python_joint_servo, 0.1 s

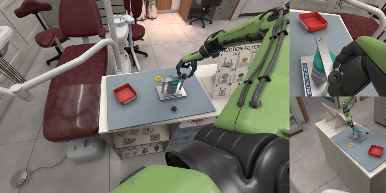R joints -52 114 70 52 95, 439 -492 151, -17 18 -97, 84 54 -5, 35, tips 15 22 124, 24 72 125, 7 71 125, -10 41 66. Torso joints 707. Base. Camera 113 -38 653, 50 -30 -81, -52 -86 0
arm.servo_j([-0.905, 1.983, 1.214, 0.900, 1.666])
arm.gripper.move(0.035)
arm.move_thumb(0.015, 0.022, 0.124)
arm.move_index(0.024, 0.072, 0.125)
arm.move_middle(0.007, 0.071, 0.125)
arm.move_ring(-0.010, 0.041, 0.066)
torso.move(0.707)
base.move(0.000, 0.000, 0.000)

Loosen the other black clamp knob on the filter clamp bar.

arm.servo_j([-0.906, 1.982, 1.213, 0.901, 1.665])
arm.gripper.move(0.031)
arm.move_thumb(0.015, 0.025, 0.124)
arm.move_index(0.024, 0.069, 0.125)
arm.move_middle(0.007, 0.067, 0.125)
arm.move_ring(-0.010, 0.041, 0.065)
